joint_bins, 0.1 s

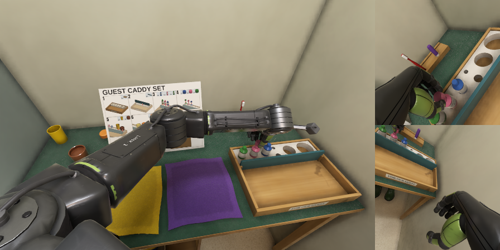R joints 2 54 24 126 64 -93 5, 386 -382 195, -1 -2 -100, 97 24 -1, 42, tips 15 18 124, 21 75 125, 4 75 125, -12 76 122, -28 78 109. L joints 75 8 -80 69 37 -83 77, 618 14 120, -1 0 -100, -96 -28 1, 16, tips 15 -32 124, 21 -62 126, 4 -64 126, -12 -58 122, -28 -60 110. Torso joints 434. Base. Head 30 42. Camera 95 39 610, 64 37 -67, 50 -87 0

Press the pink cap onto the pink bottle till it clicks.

128 128 128 128 128 128 128 112 128 128 128 128 128 128 128 128 128 128 128 128 128 128 128 128 128 128 128 128 128 128 2 128 127 127 128 128 128 128 128 128 128 128 128 128 128 128 128 128 128 128 128 128
